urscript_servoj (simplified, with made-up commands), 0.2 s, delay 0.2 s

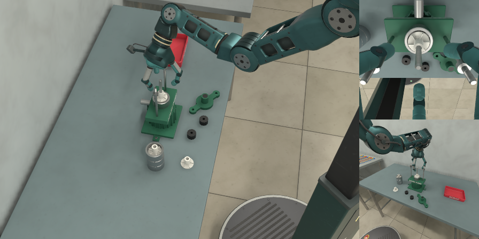R joints -18 34 65 40 -92 101, 527 220 220, 0 0 -100, 20 -98 0, 73, tips 0 -45 152, 39 22 152, -39 23 152. Torso joints 834. Base. Camera -356 781 1363, 49 -36 -79, -59 -81 0
servoj([-0.3147, 0.5967, 1.1271, 0.6948, -1.6143, 1.7599])
rq_move(129)
set_thumb([0.000, -0.045, 0.152])
set_index([0.039, 0.022, 0.152])
set_middle([-0.039, 0.023, 0.152])
set_torso([0.834])
set_base([0.000, 0.000, 0.0000])

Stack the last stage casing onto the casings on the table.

servoj([-0.3156, 0.6517, 0.7194, 0.7172, -1.3414, 1.5288])
rq_move(133)
set_thumb([0.000, -0.043, 0.152])
set_index([0.037, 0.021, 0.152])
set_middle([-0.037, 0.022, 0.152])
set_base([0.000, 0.000, 0.0002])
